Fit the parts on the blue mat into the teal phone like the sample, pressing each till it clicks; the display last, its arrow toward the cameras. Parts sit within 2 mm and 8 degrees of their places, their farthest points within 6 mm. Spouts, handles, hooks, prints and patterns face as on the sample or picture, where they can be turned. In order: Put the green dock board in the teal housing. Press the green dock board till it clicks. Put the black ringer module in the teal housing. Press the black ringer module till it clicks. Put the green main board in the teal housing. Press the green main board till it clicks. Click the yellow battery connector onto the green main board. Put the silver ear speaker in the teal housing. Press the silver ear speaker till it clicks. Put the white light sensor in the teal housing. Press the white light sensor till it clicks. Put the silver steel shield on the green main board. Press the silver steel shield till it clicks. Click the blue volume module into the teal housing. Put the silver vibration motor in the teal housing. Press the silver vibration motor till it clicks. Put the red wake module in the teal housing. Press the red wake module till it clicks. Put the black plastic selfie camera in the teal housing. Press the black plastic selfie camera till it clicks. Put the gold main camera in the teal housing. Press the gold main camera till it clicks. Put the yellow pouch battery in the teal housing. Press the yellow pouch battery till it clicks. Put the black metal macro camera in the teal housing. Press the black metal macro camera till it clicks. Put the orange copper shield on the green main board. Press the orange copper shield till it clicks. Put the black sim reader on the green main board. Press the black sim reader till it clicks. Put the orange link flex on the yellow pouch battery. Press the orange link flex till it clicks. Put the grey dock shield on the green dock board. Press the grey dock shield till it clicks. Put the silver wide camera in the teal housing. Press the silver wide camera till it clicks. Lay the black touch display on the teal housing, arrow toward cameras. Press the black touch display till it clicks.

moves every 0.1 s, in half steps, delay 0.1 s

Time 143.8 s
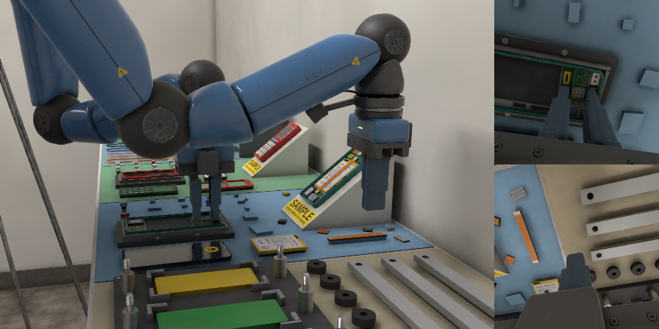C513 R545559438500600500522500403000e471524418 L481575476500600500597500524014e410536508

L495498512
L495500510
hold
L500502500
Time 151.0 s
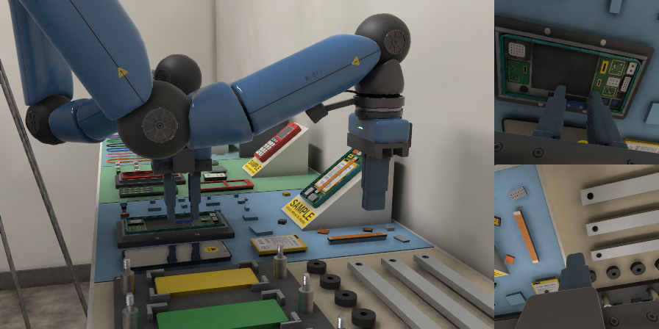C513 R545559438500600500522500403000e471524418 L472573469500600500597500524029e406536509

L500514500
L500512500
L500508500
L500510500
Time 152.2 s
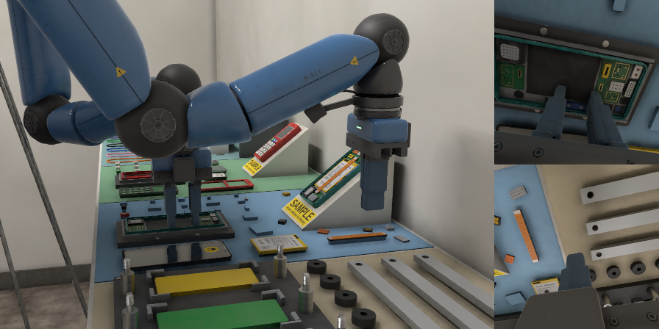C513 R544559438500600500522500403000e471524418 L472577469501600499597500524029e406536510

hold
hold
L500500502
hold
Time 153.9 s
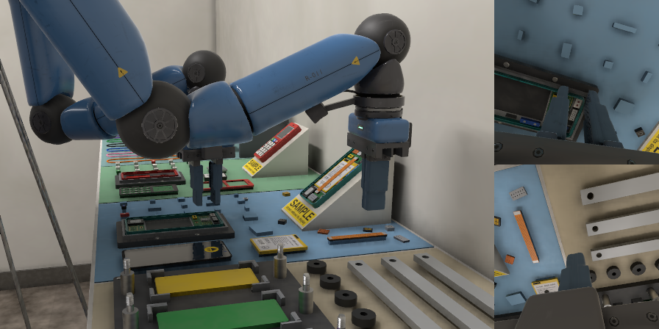C513 R545559438500600500522500403000e471524418 L482572490499600499592501539023e408536510

L540500591502482498500
L538500589502482500500
L535502582502482500500
L533504574500484500500
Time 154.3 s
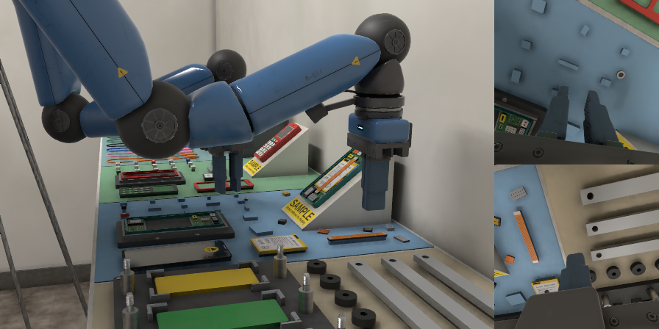C513 R545559438500600500522500403000e471524418 L491572509500600499586501551023e414536511

L526506556500488500500
L516506537502492498500
L507504518
hold
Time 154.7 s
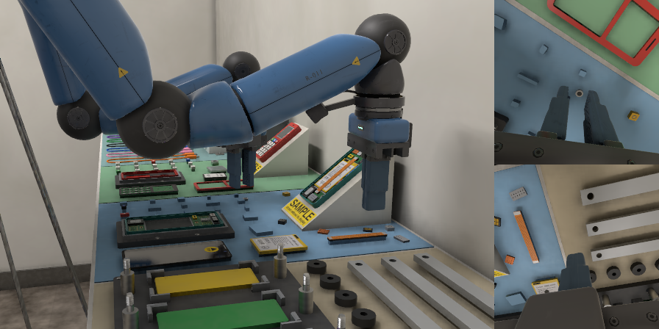C513 R545559438500600500522500403000e471524418 L497573522500600499581500559023e420535514

hold
hold
L500514498
L500528498
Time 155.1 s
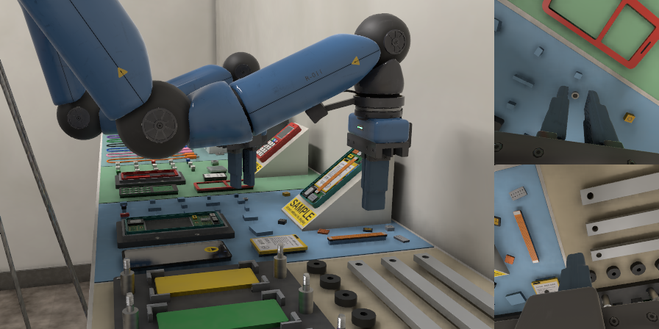C513 R545559438500600500522500403000e471524418 L497573522500600500581500559023e420535514

L500528500500498500500
L500520500
L500514500500500500500
hold
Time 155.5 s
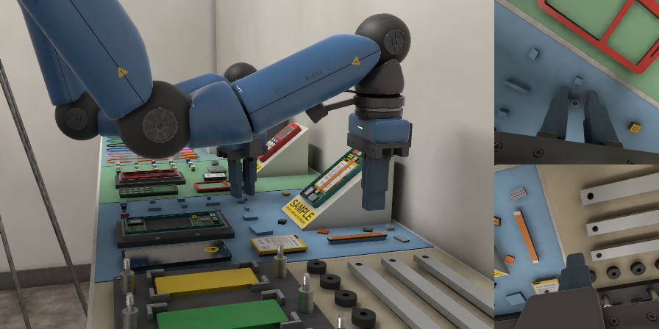C513 R545559438500600500522500403000e471524418 L497579522500600500580500560023e419535514

L500502500
L500500500500500500477
hold
hold
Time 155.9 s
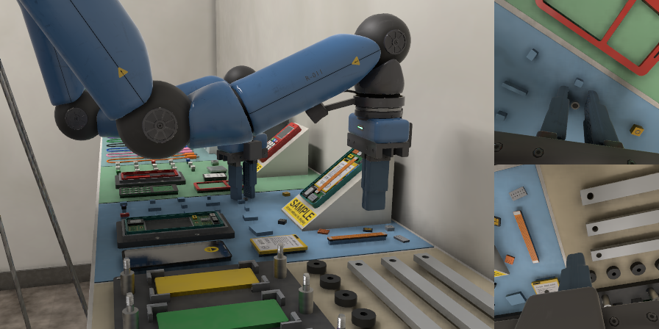C513 R545559438500600500522500403000e471524418 L497580522500600500580500559023e418535514

hold
hold
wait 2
L500492500
L500486500
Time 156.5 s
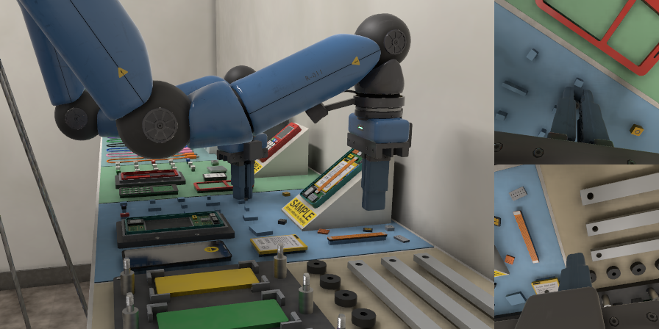C513 R545559438500600500522500403000e471524418 L497580522500600500580500559010e419535514

L500488500
hold
hold
hold
L500490500
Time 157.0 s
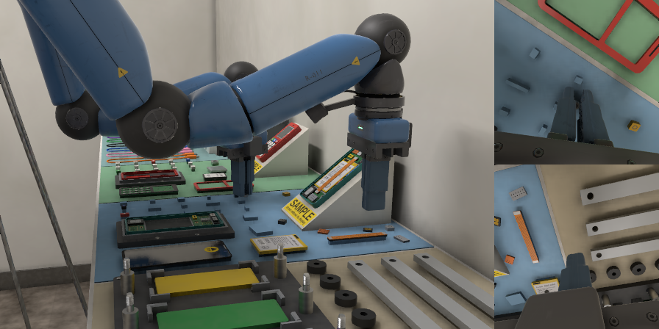C513 R545559438500600500522500403000e471524418 L497578522500600500580500559010e419535514

L498480498
L489474485500502500500
L476476468500506500500
L463484449500510500500
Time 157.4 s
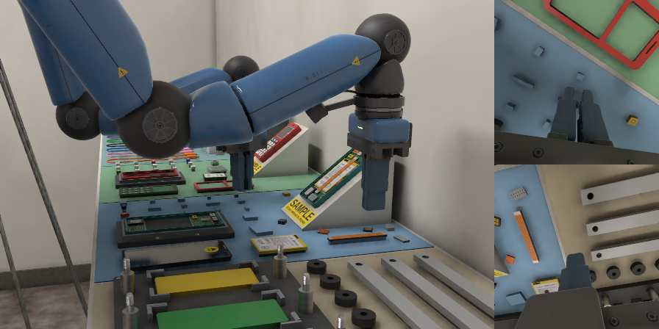C513 R545559438500600500522500403000e471524418 L496574521500600500581500559010e419535513

L454490435500514500500
L447496424500514502500
L443498420498514502500
L441500418498516500500
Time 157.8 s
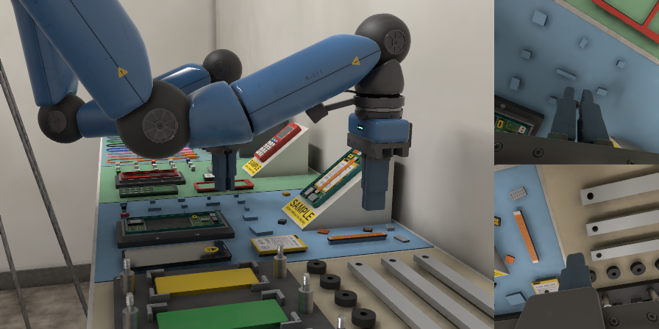C513 R545559438500600500522500403000e471524418 L486572508500600501586500551010e410536511

L441500418498516500500
L443500418498516500500
L443500416498516502500
L443502416500516502500
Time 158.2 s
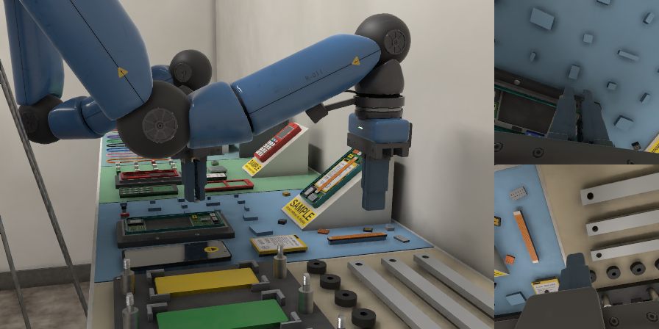C513 R545559438500600500522500403000e471524419 L473572490501600500591499541010e400536512

L443500418500516500500
L447502424498516500500
L452502433498514502500
L465504448498510502500
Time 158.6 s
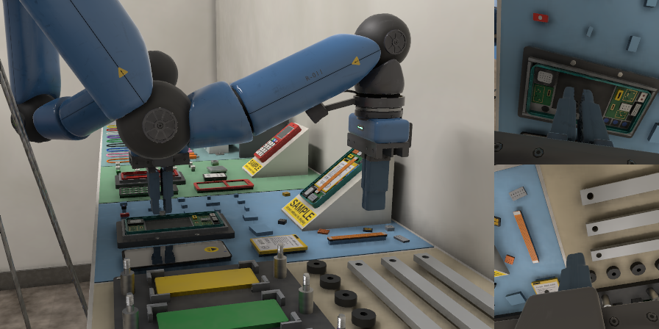C513 R545559438500600500522500403000e471524419 L461572473501600501596499529010e397536515

L478506464498506500500
L489504481
hold
hold
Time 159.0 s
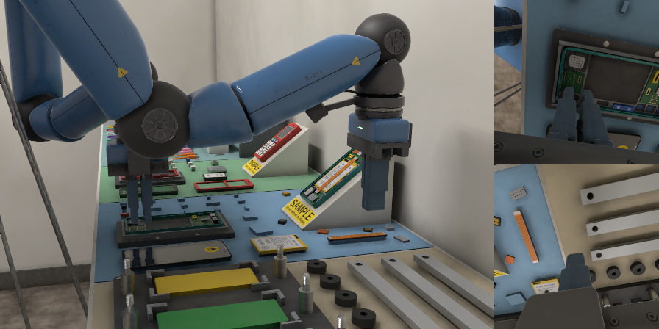C513 R545559438500600500522500403000e471524419 L455573465500600500597500524010e398536516

hold
L500506500
L500512500
L500514502
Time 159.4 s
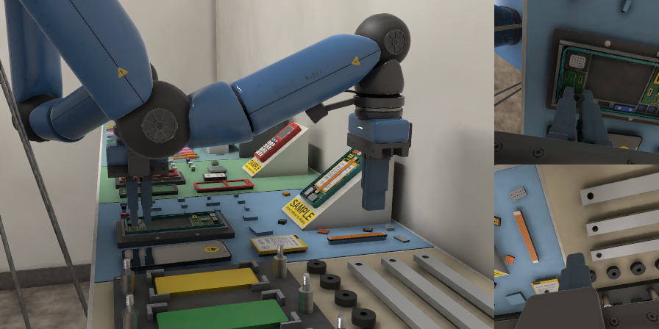C513 R545559438500600500522500403000e471524418 L455574465500600500597500524010e398536516

L500514500
L500512500
L500506500500500500510
L500502500500500500506
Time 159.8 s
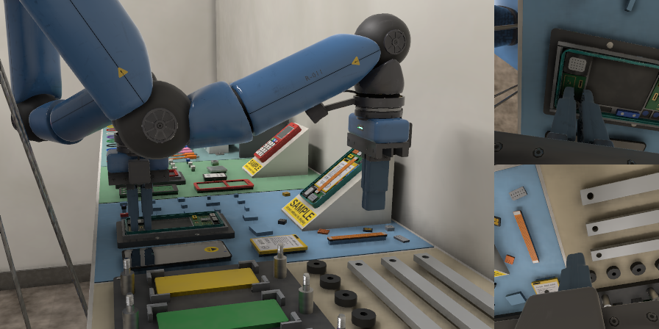C513 R545559438500600500522500403000e471524418 L455577465500600500597500524010e397536516

hold
hold
hold
L500492500
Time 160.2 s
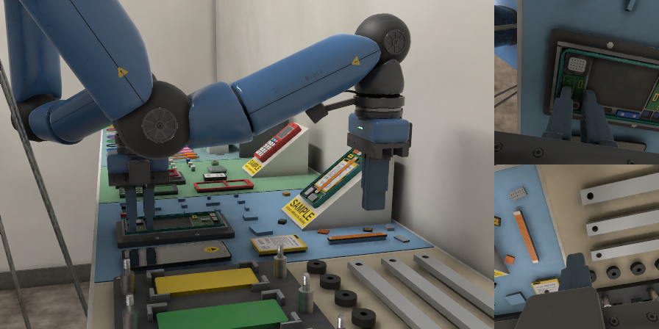C513 R545559438500600500522500403000e471524418 L455577465500600500597500524016e397536516

L500484500500500500484
L500488500
hold
hold
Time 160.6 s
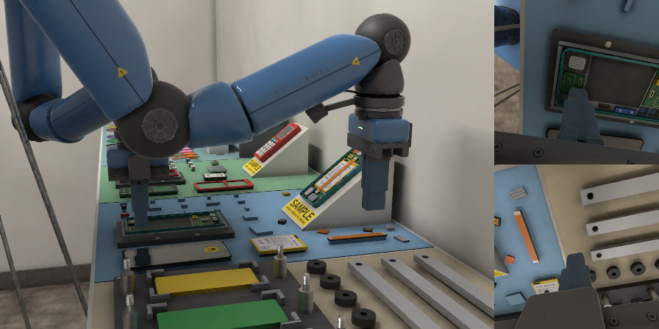C513 R545559438500600500522500403000e471524418 L455575465500600500597500524000e397536516

L500502500
L500504500
L498508502
L498512502
L500516500
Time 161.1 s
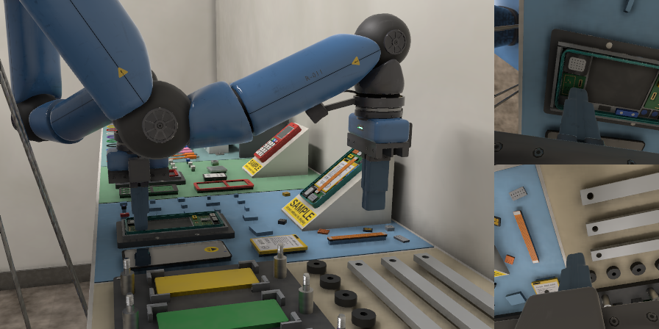C513 R545559438500600500522500403000e471524418 L455576465500600500597500524000e397536516

L500518500
L500524500
hold
hold
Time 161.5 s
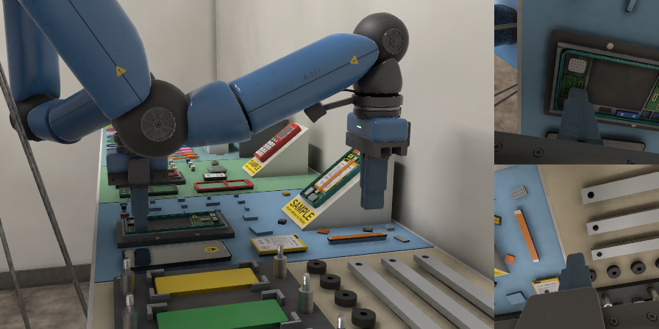C513 R544559438500600500522500403000e471524419 L455576465501600499597499524000e397536517

L500512500
L500498500
L500488500
L498478502500500500528
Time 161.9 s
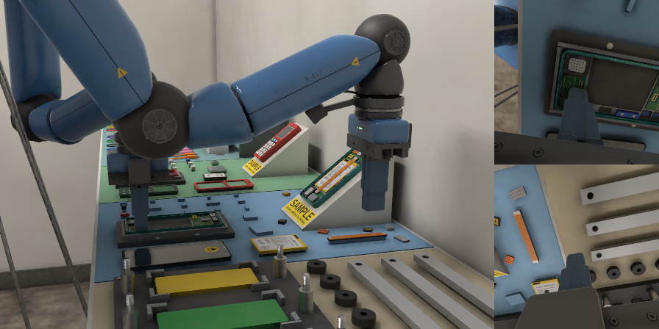C513 R545560438500600500522500403000e471524418 L455576465500600500597500524000e397536517

L489476517500498500500
L480482537500496500500
L468492562500492500500
L461498580500490500500
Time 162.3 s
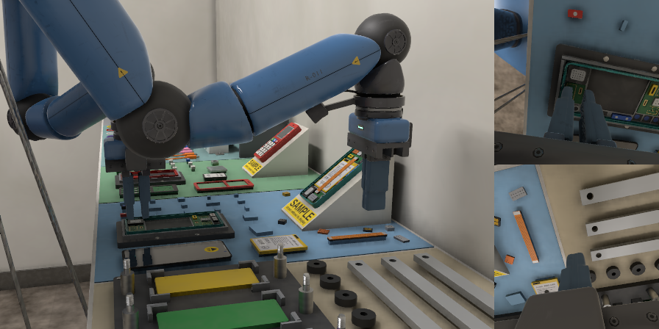C513 R545559438500600500522500403000e471524418 L452572470500600499596500526020e394536518

L458502585500490500500
L459506579502490500500
L468508562502494500500
L479506541502496500500
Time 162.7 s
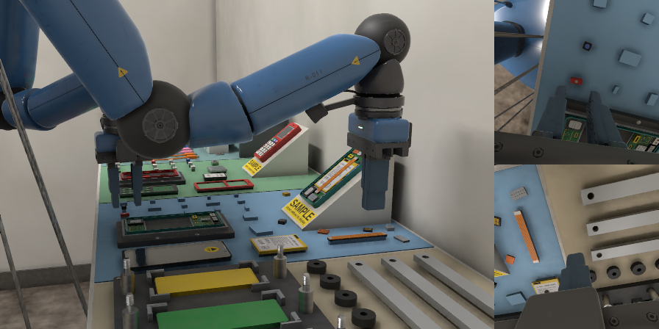C513 R545559438500600500522500403000e471524419 L444573488500600500594500534028e378532526

L489504519
hold
L502500500500500500500
hold
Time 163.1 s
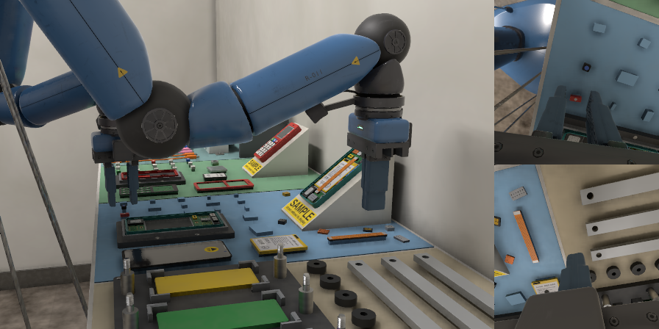C513 R545559438500600500522500403000e471524418 L442573492500600500594500535028e371530527

hold
L498508500
L498518500500498500500
L498518502
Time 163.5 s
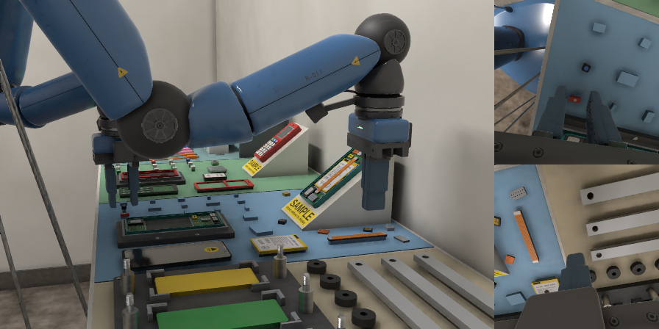C513 R545559438500600500522500403000e471524418 L442575492500600500594500535028e371530527

L500514500
L500508500
L500506500
hold
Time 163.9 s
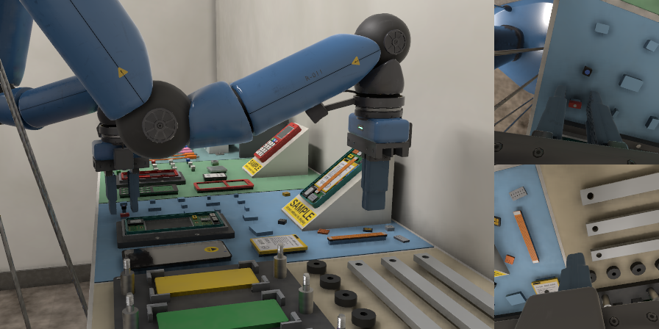C513 R545559438500600500522500403000e471524418 L442577492500600500593500535028e371529527

hold
L500500500500500500472
hold
hold
hold
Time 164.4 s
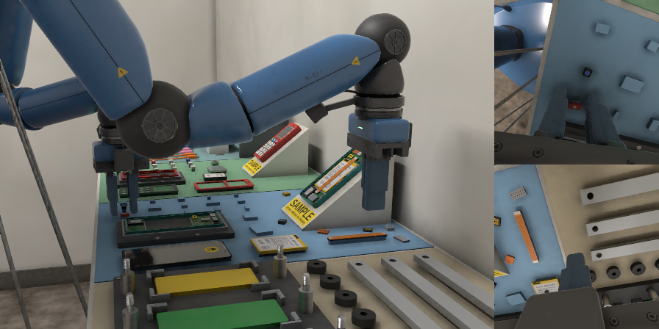C513 R545559438500600500522500403000e471524418 L442578492500600500593500535018e371529527

hold
hold
L498496500
L498488500
L502480498
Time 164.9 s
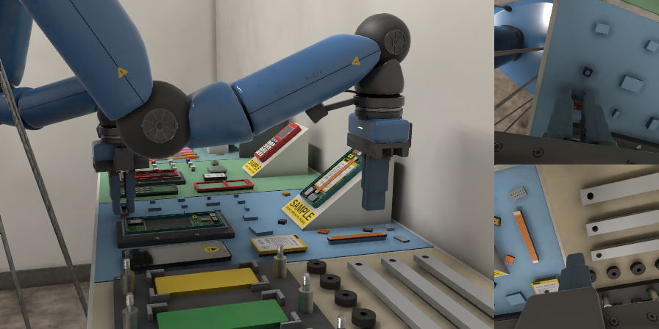C513 R545559438500600500522500403000e471524418 L442577492500600500593500536015e371529527

L511476489500502500500
L524476476500504500500
L539484460500506500500
L550492447500506500500
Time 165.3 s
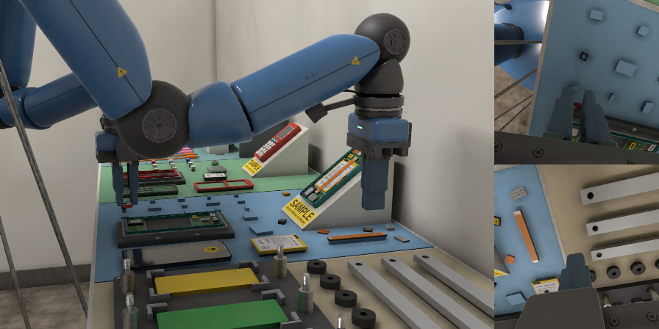C513 R544559438500600500522500403000e471524419 L445572488500600500594500534015e375531526

L556498438500508500500
L560500436500508500500
L556500440498508500500
L550500447498508500500
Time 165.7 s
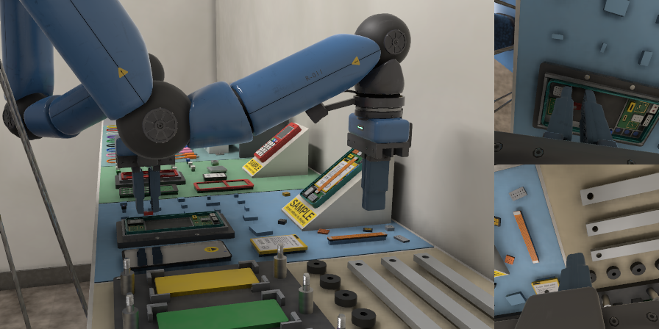C513 R545559438500600500522500403000e471524419 L457572475500600500596500528015e392535519

L539502460
L526504474500504498500
L511504487
hold
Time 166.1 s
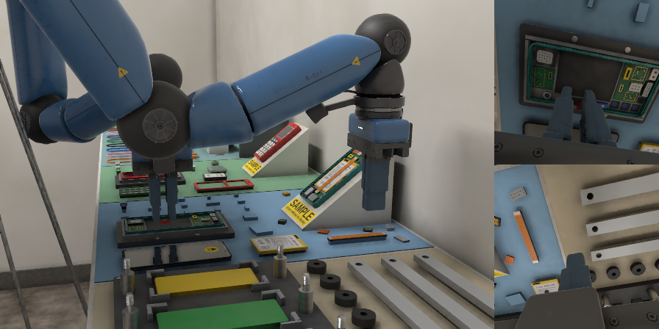C513 R545559438500600500522500403000e471524418 L465573467500600500597500524015e402536512

hold
hold
hold
L502502500
L502508500
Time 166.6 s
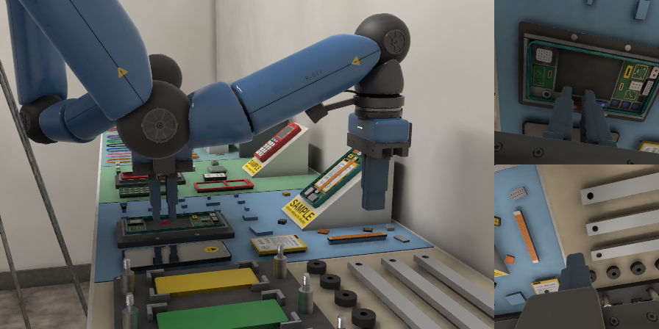C513 R545559438500600500522500403000e471524419 L465573467500600500597500524015e402536512

L500512500
L500512502
L500508500
L500506500500500500510
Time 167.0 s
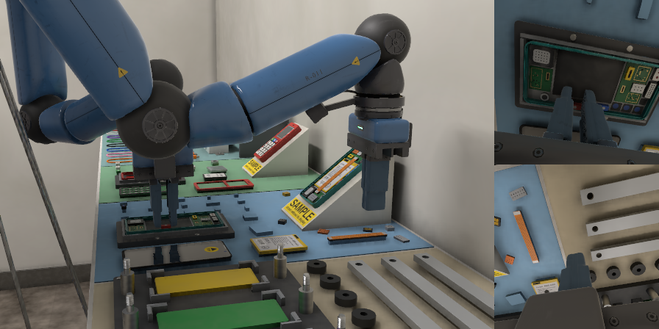C513 R545559438500600500522500403000e471524418 L465575467500600500597500524015e402536512

L498504500500500500506
hold
hold
hold
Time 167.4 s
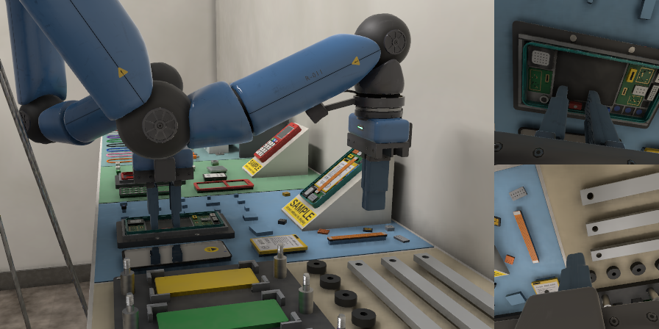C513 R545559438500600500522500403000e471524418 L465576467500600500597500524025e401536512

hold
L500498500
L500492500
L500488500500500500479
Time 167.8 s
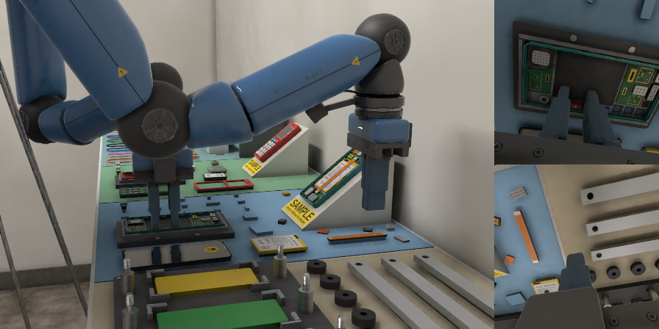C513 R545559438500600500522500403000e471524418 L465576467500600500597500524021e401536512

hold
hold
hold
L500502500
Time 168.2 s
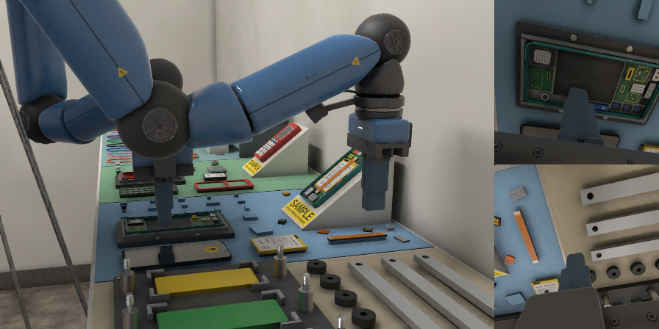C513 R545559438500600500522500403000e471524418 L465575467500600500597500524000e402536512

L500504500
L500506500
L500512500
L500516500
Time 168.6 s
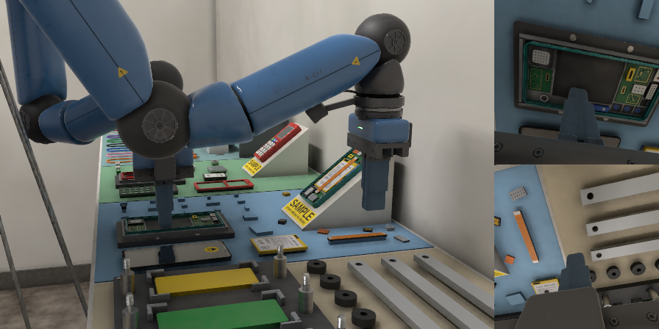C513 R545559438500600500522500403000e471524418 L465576467500600500597500524000e402536512

L498518500
L498522500
L498522500
hold
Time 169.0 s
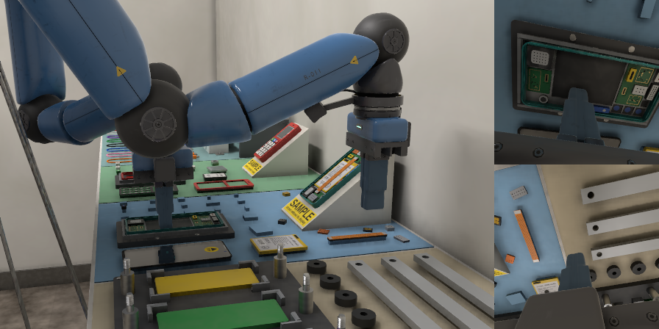C513 R544559438500600500522500403000e471524419 L465576467501600499597499524000e401536512

hold
L498510500
L498498500
L498488500
L498478502500502502521
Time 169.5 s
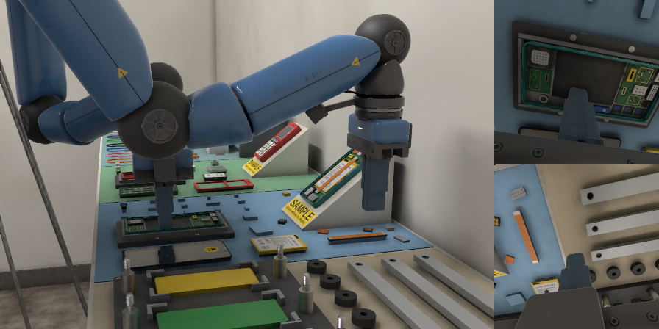C513 R545560438500600500522500403000e471524418 L465576467500600500597500524000e401536512

L487478515
L474484530500504500500
L459492549500506500500
L448498565500508500500
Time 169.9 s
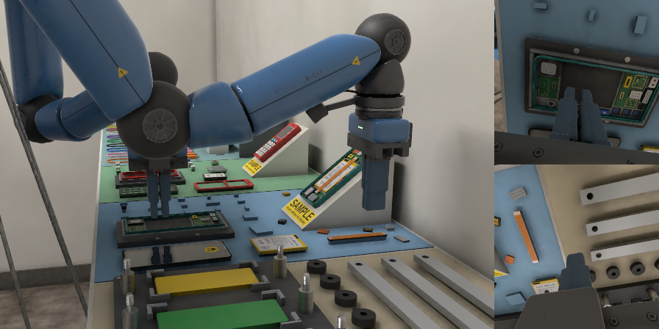C513 R545559438500600500522500403000e471524418 L461572472500600500598500522015e399536514

L439500574500508500500
L437500578502508500500
L439504574502508500500
L445506567500508500500
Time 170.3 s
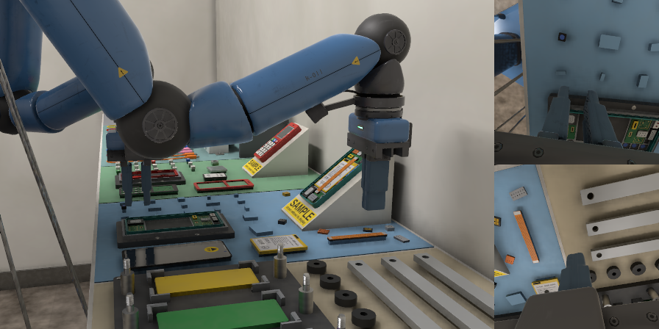C513 R545559438500600500522500403000e471524419 L448572488500600500599500516021e382533523

L459506549500506500500
L472506532502504500500
L487504517
hold
